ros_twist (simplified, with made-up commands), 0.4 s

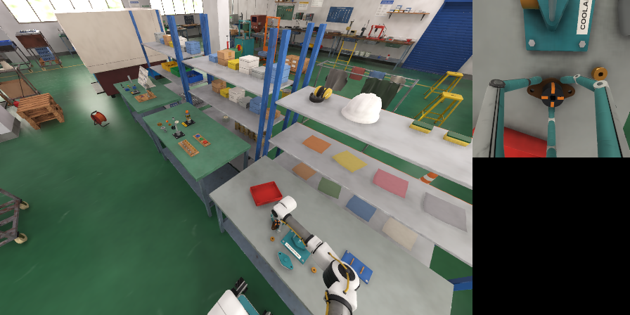R 556 163 869, 0 -1 -100, -85 53 0, 55, tips 0 -30 197, 24 15 198, -38 23 199. Base. Camera 39 56 1986, 49 50 -71, 71 -71 0

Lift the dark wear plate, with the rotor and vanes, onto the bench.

twist: {linear: {x: 0.000, y: 0.000, z: -0.010}, angular: {x: 0.01, y: 0.00, z: 0.00}}
gripper: {position: 0.060}
thumb: {thumb_x: 0.003, thumb_y: -0.026, thumb_z: 0.006}
index: {index_x: 0.050, index_y: 0.011, index_z: 0.012}
middle: {middle_x: -0.082, middle_y: 0.044, middle_z: 0.019}
cmd_vel: {linear: {x: 0.000, y: 0.000}, angular: {z: 0.000}}
